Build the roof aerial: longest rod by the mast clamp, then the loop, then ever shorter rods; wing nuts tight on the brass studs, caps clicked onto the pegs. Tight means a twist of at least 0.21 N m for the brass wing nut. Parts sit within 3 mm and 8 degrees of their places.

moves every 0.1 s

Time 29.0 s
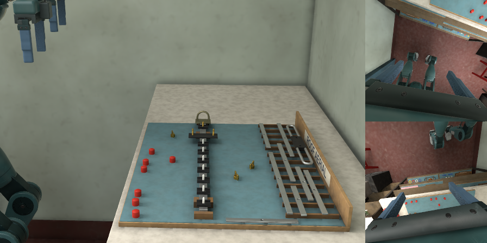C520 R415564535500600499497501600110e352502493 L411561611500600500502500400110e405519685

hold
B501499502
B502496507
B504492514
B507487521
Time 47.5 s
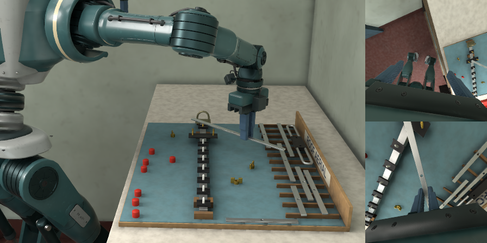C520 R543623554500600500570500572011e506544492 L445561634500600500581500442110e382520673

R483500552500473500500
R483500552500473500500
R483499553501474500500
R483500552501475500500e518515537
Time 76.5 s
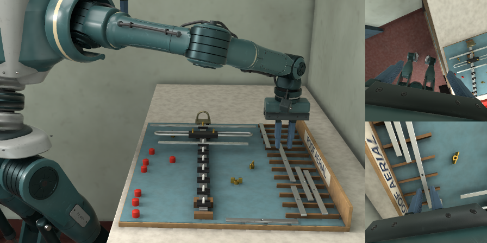C520 R569629550500600500400500506020e514552504 L445561634500600500581500442110e382519673

hold
hold
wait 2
R500502500
R500504500
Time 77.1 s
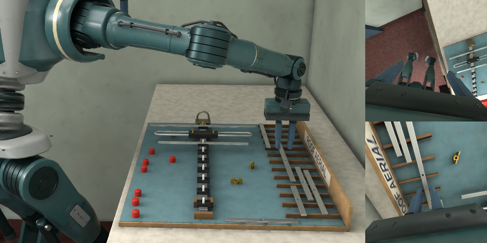C520 R569629550500600500400500506020e514552504 L445561634500600500581500442110e382519673

R500508500
R500511500
R500512500
R500511500
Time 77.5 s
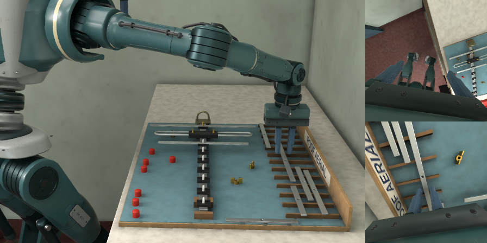C520 R569633550500600500400500506020e514553505 L445561634500600500581500442110e382519673

R500507500
R500504500
R500502500
hold
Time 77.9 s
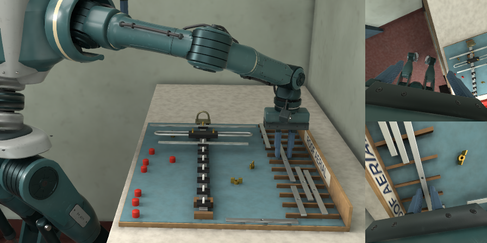C520 R569635550500600500400500506020e515554506 L445561634500600500581500442110e382519673

hold
R500500500500500500480
hold
hold
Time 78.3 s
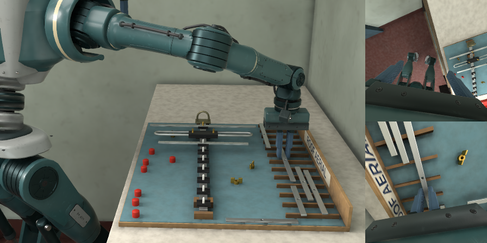C520 R569635550500600500400500506011e515554506 L445561634500600500581500442110e382519673

hold
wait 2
R499497500500499500500
R497494500500498500500
R491487500500493500500
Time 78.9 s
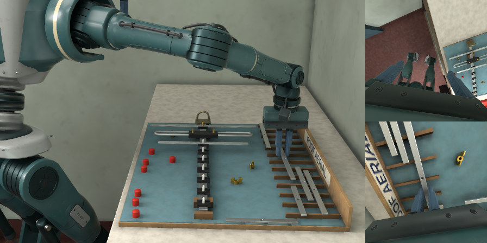C520 R568634550500600500400500505011e514554505 L445561634500600500581500442110e382519673

R482483500500486500500
R470481501500477500500
R460482501500470501500
R454486500500466501500
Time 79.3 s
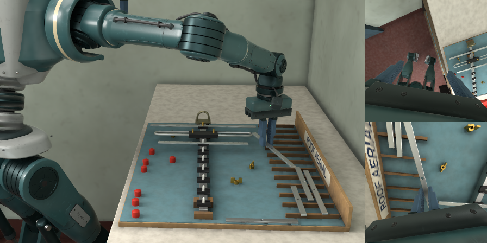C520 R555626550501600500405501469011e510547498 L445561634500600500581500442110e382519673

R451491500500464501500
R450496500500463501500
R449499500500462501500
R450500500500463501500
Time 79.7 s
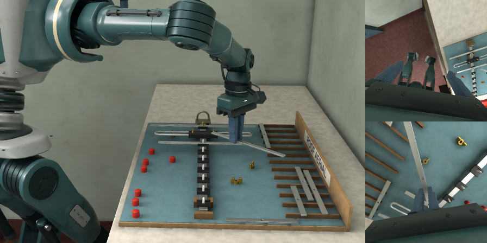C520 R534625551500600500434500425011e505539491 L445561634500600500581500442110e382519673

R450500501500464501500
R451501501500465500500e491493492
R453502500501467500500
R460503500501474501500
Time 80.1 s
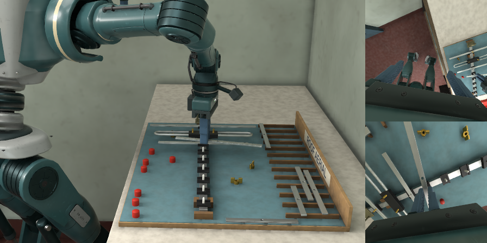C520 R516625551501600500473500404011e501535487 L445561634500600500581500442110e382520673

R468504500500480501500
R479504501500487500500
R488503500500493500500
R495501500
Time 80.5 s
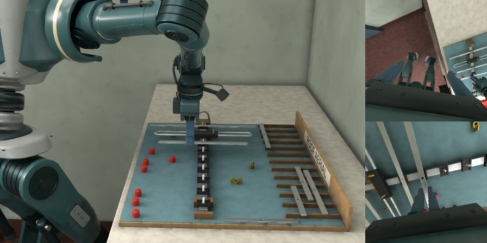C520 R506627551500600500494500400011e500534487 L445561634500600500581500442110e382520673

hold
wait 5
R501501500
R501502500
R501504500
